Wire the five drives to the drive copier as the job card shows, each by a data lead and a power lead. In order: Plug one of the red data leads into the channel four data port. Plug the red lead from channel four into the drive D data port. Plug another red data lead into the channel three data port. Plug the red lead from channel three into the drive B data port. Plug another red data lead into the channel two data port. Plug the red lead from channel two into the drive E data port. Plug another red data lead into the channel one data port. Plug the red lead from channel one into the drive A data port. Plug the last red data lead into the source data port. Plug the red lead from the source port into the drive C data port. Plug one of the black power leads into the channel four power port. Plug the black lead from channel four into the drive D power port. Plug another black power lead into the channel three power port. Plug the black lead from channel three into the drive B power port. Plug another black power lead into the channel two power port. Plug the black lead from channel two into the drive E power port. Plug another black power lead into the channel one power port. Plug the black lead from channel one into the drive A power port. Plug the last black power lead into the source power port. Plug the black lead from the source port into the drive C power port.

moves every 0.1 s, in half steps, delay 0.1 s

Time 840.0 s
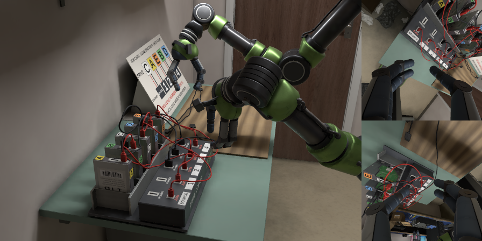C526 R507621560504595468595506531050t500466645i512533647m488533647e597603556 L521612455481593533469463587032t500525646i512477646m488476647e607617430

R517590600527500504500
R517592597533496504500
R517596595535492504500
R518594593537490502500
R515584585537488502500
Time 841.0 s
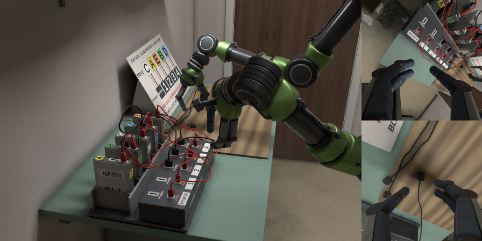C526 R512651593502600504592496539050t500466645i512533647m488533647e604606558 L521612456481593533469463587032t500525646i512477646m488476647e607617430

hold
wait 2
R501498499
R500498497 L501500499
L500500497
hold
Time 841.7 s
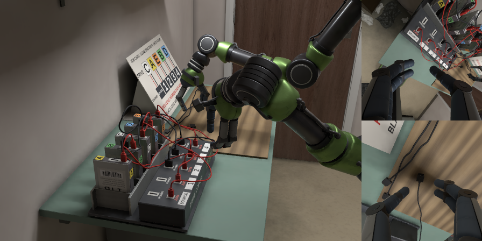C526 R512652593502600505592496539050t500466645i512533647m488533647e604606558 L521612455481593533469463588032t500525646i512477646m488476647e607617430

hold
hold
Rt500510500i500491500m500490500
Rt500512500i500483501m500488500 L503498500
Ri500483501
Ri500482499
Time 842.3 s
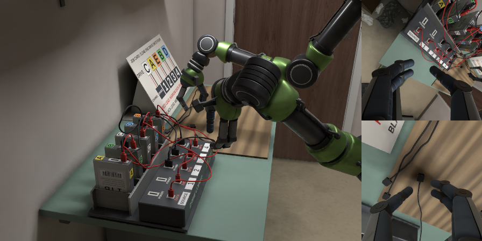C526 R512652593502600505592496539031t500475645i512523648m488524647e604606558 L521612455481593533469463587032t500525646i512477646m488476647e607617430

hold
hold
hold
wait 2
R500524500500498500500
R499552501
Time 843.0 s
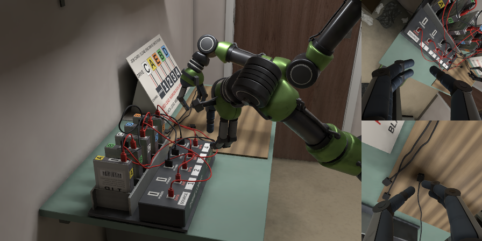C526 R512652593502600505592496539019t500478645i512508646m488521647e604606558 L521612455481593533469463587032t500525646i512477646m488476647e607617430

R497574503501496499500
R497578506501496499500
R499566504
R501552501
R503534500
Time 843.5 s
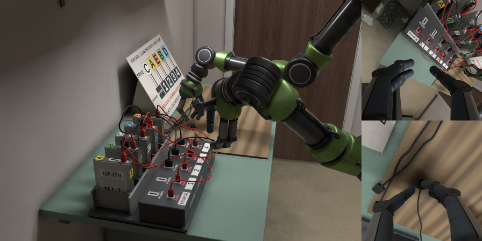C526 R511664594503600505591495541019t500478645i512508646m488521647e603606558 L521612455481593533469463587032t500525646i512477646m488476647e607617430

R501522499
R501514499
R501512499
hold
Ri500500501
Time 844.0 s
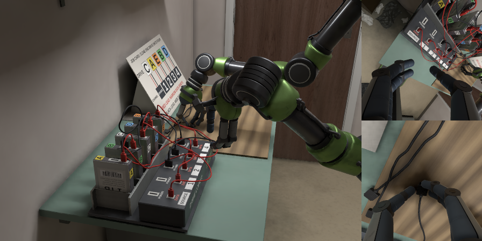C526 R511669594502600506591495541019t500478645i512508646m488521647e602605559 L521612455481593533469463587032t500525646i512477646m488476647e607617430

hold
Ri500501502
hold
Ri500502502
Rt500507500m500495500
hold
Rt500505500i500502501
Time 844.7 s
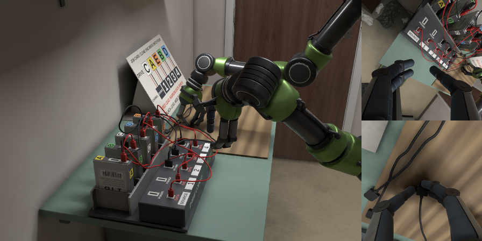C526 R511669594502600506591495541017t500479645i512508647m488520647e602605558 L521612455481593533469463587032t500525646i512477646m488476647e607617430

Rm500496500
Rt500504500m500494499
Rt500505499i500503500m500492498
Rt500506499m500491497
Rt500506498i500502500m500489496
Rt500506498m500488495
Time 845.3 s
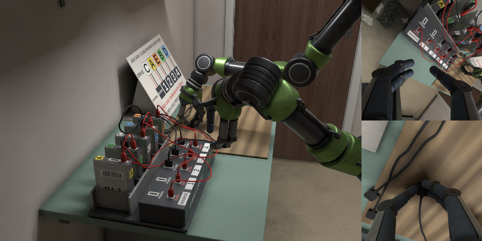C526 R511669594502600506591495541012t500484646i512509646m488518647e602605558 L521612455481593533469463587032t500525646i512477646m488476647e607617430

hold
hold
R504498499
R504492499
R504488499
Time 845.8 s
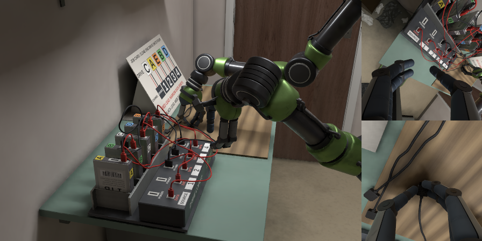C526 R511670594502600506591495541012t500484646i512509646m488517647e602605558 L521612455481593533469463587032t500525646i512477646m488476647e607617430

R503480500t500501499i500498501m500498500
R503472500i500498501
R501464499t500502498m500496499
R501458499t500504498i500499500m500494499
R501458499t500505498i500500499m500493498
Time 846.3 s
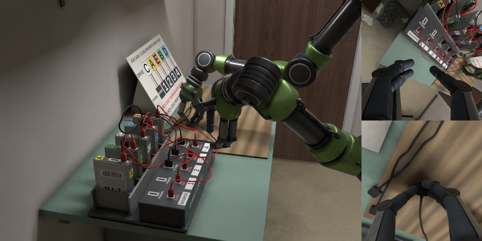C526 R511666594503600506591495541013t500483645i512508647m488518647e603606558 L521612455481593533469463587032t500525646i512477646m488476647e607617430

R501468499t500506499m500491497
hold
hold
Rt500501500m500498499
Rm500497498
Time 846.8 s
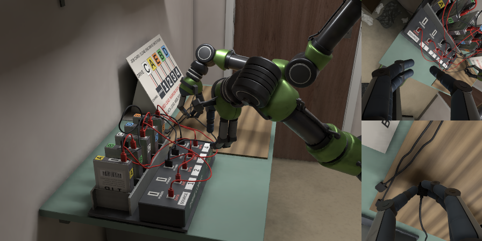C526 R511660594503600506591495541012t500484646i512508646m488518647e603606558 L521612455481593533469463587032t500525646i512477646m488476647e607617430

Rm500495497
Rt500503499m500493496
Rm500491497
Rt500505498m500491497
hold
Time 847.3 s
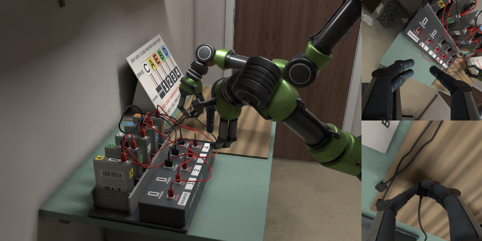C526 R511660594503600506591495541012t500483646i512508646m488517646e603606558 L521612455481593533469463587032t500525646i512477646m488476647e607617430

R503480500 L506500520500502497500
R504444499499500501500 L512504556501506490500
R507420493494502503500 L520506594503510486500
R517414483487504507500 L524506621503514483500
R526428470478508512500 L529506634503514483500
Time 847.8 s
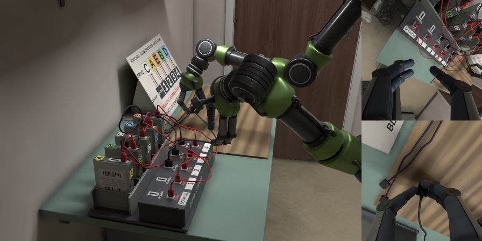C526 R511654593502600505591496541012t500483646i512508646m488517646e603606558 L522613462486593534470464588032t500525646i512477646m488476647e606617430

R536442460469510515500 L530506638501512484500
R543456453463512517500 L534506640501510487500
R549466447461512518500 L534506640501510490500
R553472443458512518500 L537506640501508493500
R554474441458512518500 L537506640501508496500
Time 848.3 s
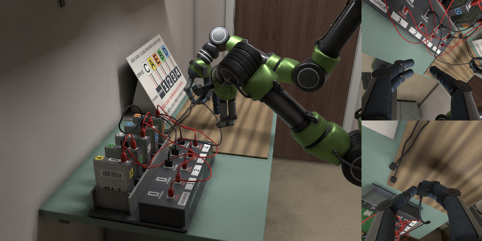C526 R519642584490598483593515533012t500483646i512508646m488517646e614611555 L529615493499594534474467591032t500525646i512477646m488476647e601616436

R554476438456514519500 L537504640500506500500
R557478438455514518500 L539504638501506504500
R559478437455514518500 L540504637502504507500
R560476436456512516500 L543504637503504511500
R560476436458512515500 L543502637503502514500
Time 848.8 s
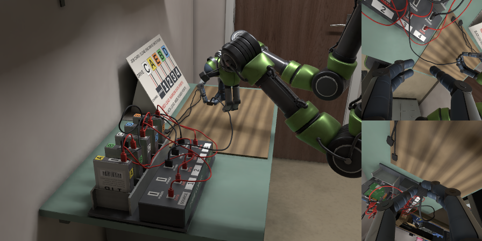C526 R529637571475586456592535516012t500483646i512508646m488517646e629616548 L536616521500594533478467592032t500525646i512477646m488476647e599615444

R559476437458512515500 L543502631504502518500
R554478444461512512500 L540500620503502520500
R547482451466510509500 L535500601503502520500
R535486464475508506500 L526500573504502515500
R521492478 L516500541
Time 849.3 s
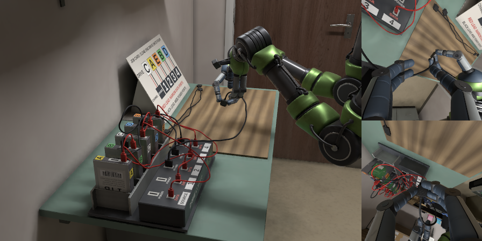C526 R539633560464570439590544499012t500483646i512508646m488517646e640617540 L543616544491593534483464592032t500525646i512477646m488476647e599614451

L509498517
R504498493
R501498496
hold
hold
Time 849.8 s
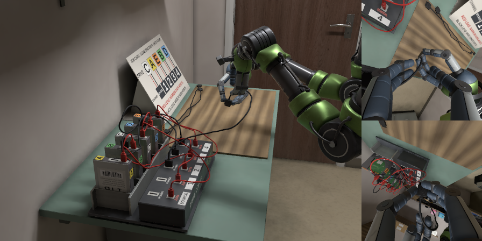C526 R541632558462566435589545494012t500483646i512508646m488517646e643617537 L545616550487592536485462591032t500525646i512477646m488476647e599613452

hold
hold
R501500496 L501500496
hold
hold
R503498497 L500498497
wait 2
L499520504
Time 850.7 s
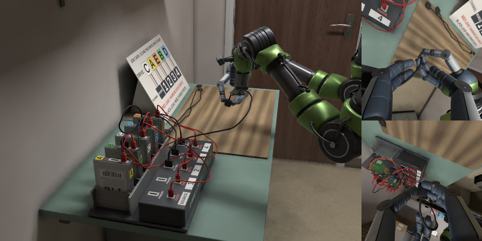C526 R542632557462566435589545494012t500483646i512508646m488517646e643617537 L545617550487592536485462591032t500525646i512477646m488476647e599614452

L494540509
L492558514497500500500
L490562516
L492554514
L494542511
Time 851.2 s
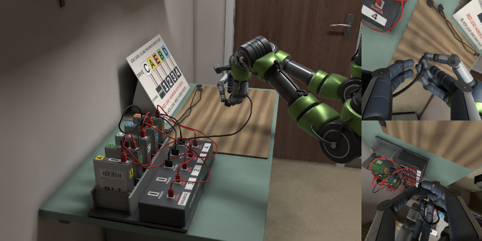C526 R542632557462566435589545494012t500483646i512508646m488517646e643617537 L543626552487593535485463592032t500525646i512477646m488476647e600614452

L497528506
L500516503
L500508500
hold
L501500499
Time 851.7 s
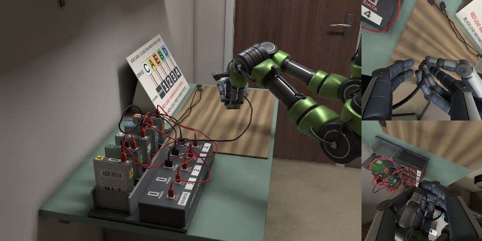C526 R542632557462566435589545494012t500483646i512508646m488517646e643617537 L543631554487593535485463592032t500525646i512477646m488476647e600614452

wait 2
Lt500480498i500518498m500481500
Lt500471493i500527489
Lt500474492i500526488
Lt500478489i500519488
Lt500469482i500524485
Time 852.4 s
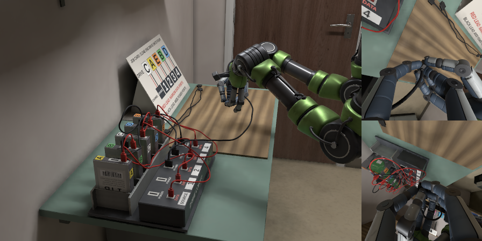C526 R542632557462566435589545494012t500483646i512508646m488517646e643617537 L543631554487593535485463592015t500508644i512492642m488460647e600614452

Lt500470481
Li500526484
Rt500499501m500500501 Lt500476484i500529482
Rt500497501m500501502
Rt500496502m500501502
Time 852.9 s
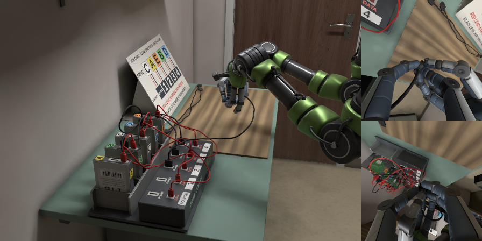C526 R542632557462566435589545494009t500486645i512508646m488516646e643617537 L542631554487593535485463592012t500502642i512488643m488458647e600614452

Rt500499501m500499502
Rt500501500m500497501
Rm500496499
Rm500495496
Rm500494495
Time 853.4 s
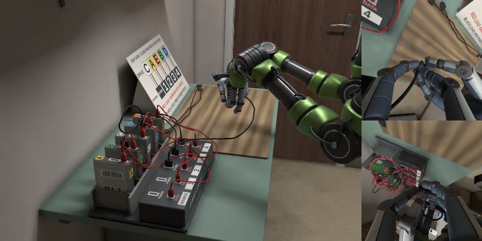C526 R542632557462566435589545494011t500484646i512508646m488517649e643617537 L542631554487593535485463592012t500502642i512488643m488458647e600614452

Rm500495494
R500498500t500494499i500513500m500505500
R501496501t500485499i500522500m500515501
R504498510t500478500i500527501m500526502
R509500517t500478500i500525500m500524500
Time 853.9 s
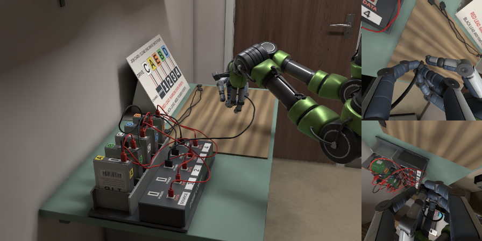C526 R542632558462566435589545494032t500474645i512522646m488525646e643617538 L543631554487593535485463592012t500502642i512488643m488458647e600614452

R510502524i500516500m500514500
R510502530m500505500
R510502530
R512502531
R512502531
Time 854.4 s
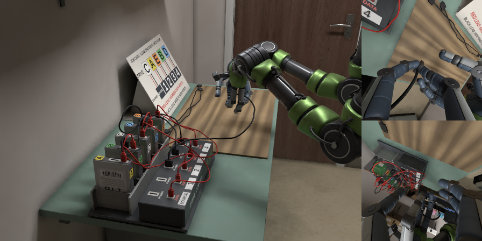C526 R543632563462566435589545494069t500457645i512542647m488543647e642617539 L543631554487593535485463592012t500502642i512488643m488458647e600614452

R512502531
R509502525
hold
hold
hold
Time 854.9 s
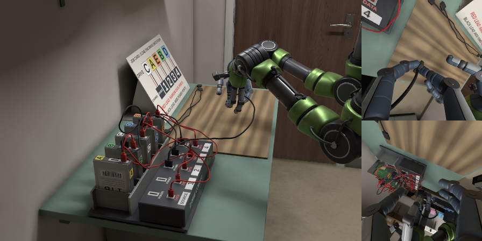C526 R545633568462566435589545494069t500456645i512542647m488543647e640617541 L543631554487593535485463592012t500502642i512488643m488458647e600614452

hold
R503490494509494503500t500504500i500496500m500496500 L467480493491496489500
R503480491518490504500t500512500i500488500m500488500 L433460491483494478500
R504472490527484507500t500512500i500488500m500488500 L399438489476492468500
R506470489530482507500t500512500i500488500m500488500 L387430485473492462500
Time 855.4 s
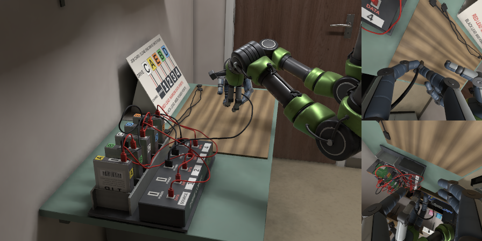C526 R545632568463568437589546498061t500461645i512538647m488539647e640617541 L539629553491594532482467593012t500502642i512488643m488458647e596612455

R506468489530482507500t500501500i500499500m500499500 L382422480473492462500
R508466486530482507500t500511497i500491498m500491498 L384418476474492461500
R508466486533482507500t500503500i500496500m500496500 L386416473477492464500
R510466484533480507500t500504500i500495500m500495500 L386418470477490466500
R508466486533480507500t500505499i500495499m500495499 L386428468480490472500
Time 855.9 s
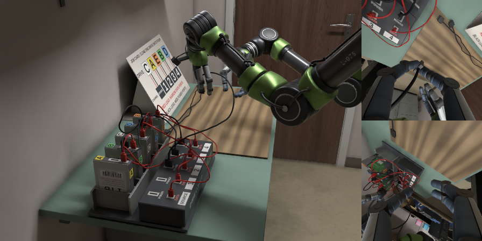C526 R546626567467579448585549519034t500475644i512525646m488526646e639617542 L516614550516598514471491595012t500502642i512488643m488458647e571595472

R508466486531482508500t500522492i500483495m500483495 L385438466481488476500
R507466487530482507500t500504499i500496499m500496499 L385456466484488485500
R508466486530482507500t500493503i500505502m500504502 L386472465484488493500
R510466487530482507500 L391488466482492504500
R510466487530482507500 L398502467478496514500
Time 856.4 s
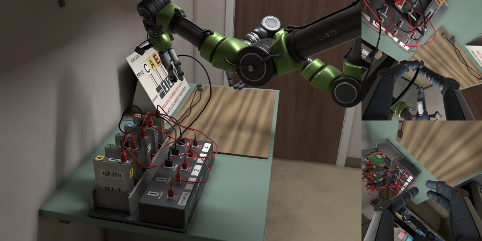C526 R547620565469587463579546540019t500482643i512518645m488519645e638617542 L492603544531595503464509593012t500502642i512488643m488458647e550572477

R510466487528484508500 L418524473475504523500
R510468487528484508500 L440548478472510526500
R510474490523488505500 L466568486480512520500
R508478491517490505500 L486574492
L497556494
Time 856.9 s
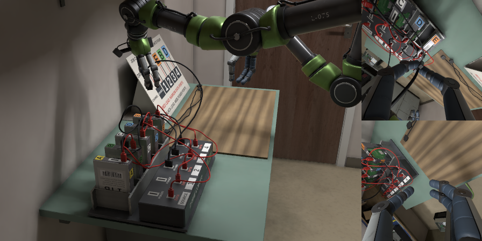C526 R549614563467592477571540558031t500475645i512524647m488523647e637617542 L476609539520597486464520591012t500502642i512488643m488458647e542556481

hold
L503510497
hold
hold
hold
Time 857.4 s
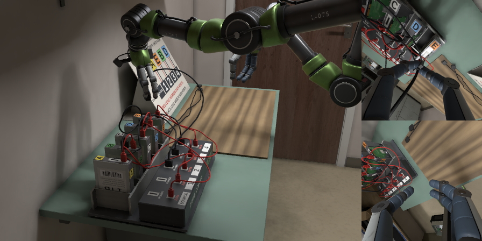C526 R549612563467592480569538561031t500475645i512524647m488523647e637617542 L475616539517597485465521591012t500502642i512488643m488458647e543556481

hold
hold
hold
L504496496
hold
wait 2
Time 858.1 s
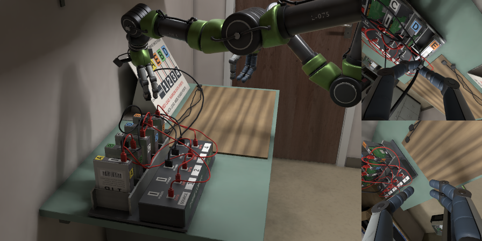C526 R549612563467592480570538561031t500475645i512524647m488523647e637617542 L475616539517597485465520592012t500502642i512488643m488458647e543556481

hold
L503514497
L500530497
L499542499
L499542496e483432509
L503532494e489452506
L504518493e497484500
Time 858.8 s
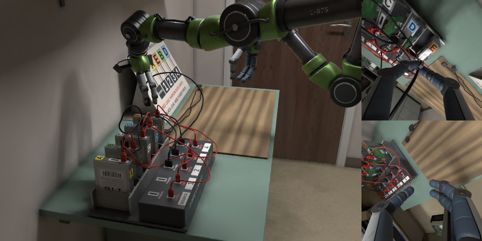C526 R549612563467592480570538561031t500475645i512524647m488523647e637617542 L474623539517597485465521591012t500502642i512488643m488458647e540547483

Le501504499
L506500494
hold
hold
hold
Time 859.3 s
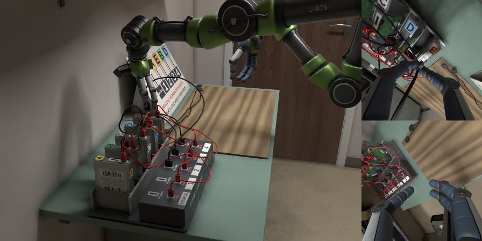C526 R549612563467592480570538561031t500475645i512524647m488523647e637618542 L474625539517597485465521591012t500502642i512488643m488458647e540548483

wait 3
L506498494
L504498490e506518491 B500498500
L503498483500498500500e507532487 B500495500
L503498477 B500493499
L501498473 B500491499
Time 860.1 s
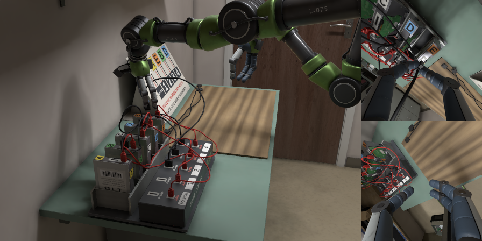C526 R550612564467592480570538561031t500475645i512524647m488523647e637617544 L474625539517597485465520591012t500502642i512488643m488458647e542553483

L500498469 B500489499
L497498463 B500487499
R501498499 L495496459 B500486499
L492498453 B500485499
L491498452 B500485498
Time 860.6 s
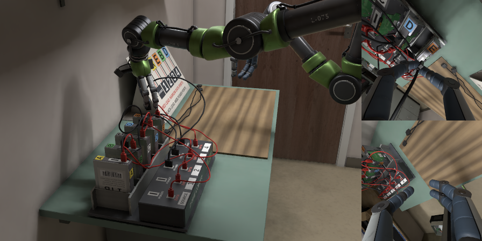C526 R552612571467592480570538560031t500475645i512524647m488523647e639617551 L474625539517597485465520591012t500502642i512488643m488458647e545562485

L491498452 B500484498
L491498452 B500484499
L491498452500498500500 B499485499
L492498456 B499486498
L492498456 B500487499
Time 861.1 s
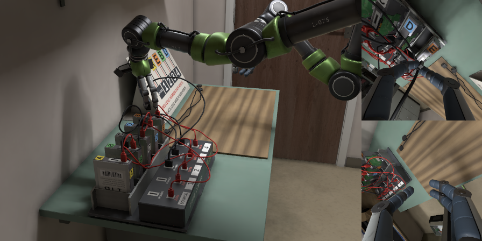C526 R554612578467592480570538560031t500475645i512524647m488523647e641617557 L474625539517597485465521591012t500502642i512488643m488458647e546566488

L494496460 B500488499
L494500466 B500490499
L495498473 B500492499
L497498477 B500494500
L500498483 B500496500
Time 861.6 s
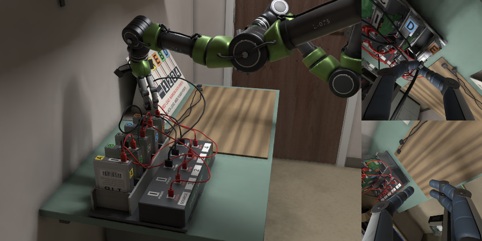C526 R556612584467592480570538560031t500475645i512524647m488523647e643617563 L475625539517597485465521591012t500502642i512488643m488458647e548570490

hold
hold
L501498496
hold
hold
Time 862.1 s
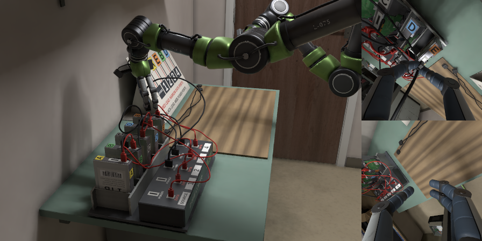C526 R556612585467592480570538560031t500475645i512524647m488523647e644617564 L474625538517597485465521591012t500502642i512488643m488458647e548570490

hold
L506506500502498510500
L507512501504498518500
L509520503507496527500
L509518503509496528500
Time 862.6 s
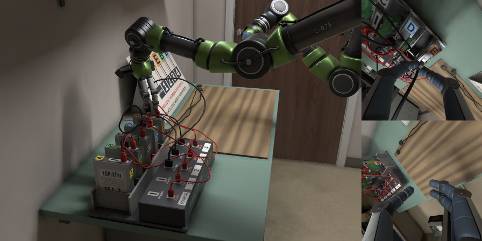C526 R556612585467592480570538560031t500475645i512524647m488523647e644617564 L474626538512598486463517591012t500502642i512488643m488458647e550574490

L506518500505498521500
L504514499503498511500
L501510499
L503510497
L506506497
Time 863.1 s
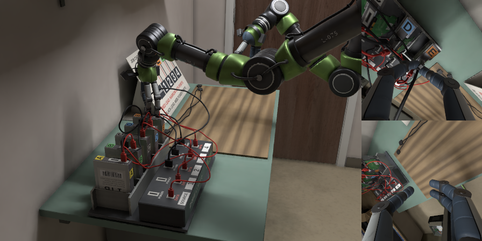C526 R556612585467592480570538560031t500475645i512524647m488523647e643617564 L475629539501599489460510591012t500502642i512488643m488458647e557583487

L508502497
L510498496
L513498496
L513498496
L513500496
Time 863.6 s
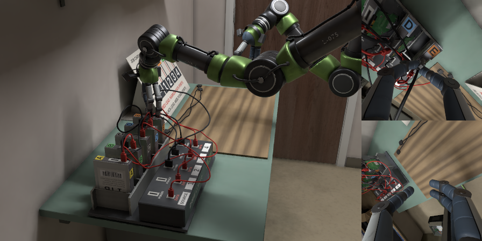C526 R556612585467592480570538560031t500475645i512524647m488523647e644617564 L476630538501599489460510591012t500502642i512488643m488458647e558585487

hold
hold
L501502499497500492500
L496502499496500482500
L492500500493500473500
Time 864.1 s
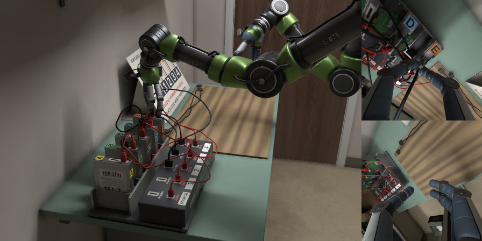C526 R556612585466592480570538560031t500475645i512524647m488523647e643617564 L477630538504599488460513591012t500502642i512488643m488458647e557583487

L490498502494500472500
L494498500495500479500
L499496499
hold
hold
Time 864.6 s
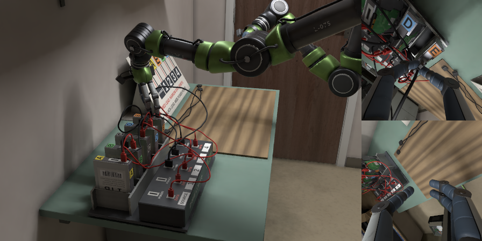C526 R556612585467592480570538560031t500475645i512524647m488523647e644617564 L475630539518597485463521590012t500501642i512488643m488458647e549572490

hold
hold
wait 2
L501500499
hold
hold
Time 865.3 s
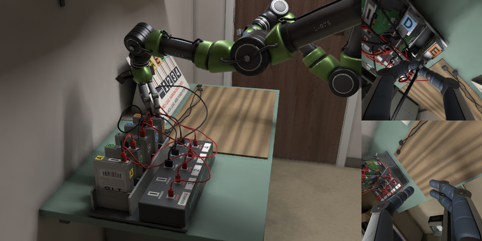C526 R556612585467592480570538560031t500475645i512524647m488523647e644617564 L475630539517597485463521590012t500501642i512488643m488458647e549572490

hold
R474508489503480508500t500501500i500499500m500499500 L500498500
R445520480507458518500t500505499i500496499m500496499 L497496500
R420528473509442528500t500501500i500499500m500499500 L496496501
R410532469509438534500 L494496503500502500500
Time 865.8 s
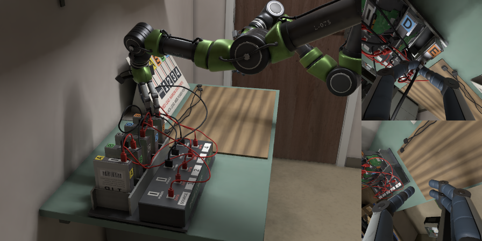C526 R549615583463590477556541572026t500478645i512522646m488521646e640617566 L475630539517597485462521590012t500501642i512488643m488458647e548570491

R405532466508438538500 L496496501
R403532465505440541500 L496496501
R398532462503442545500
R395536459502446549500
R390540455501450554500
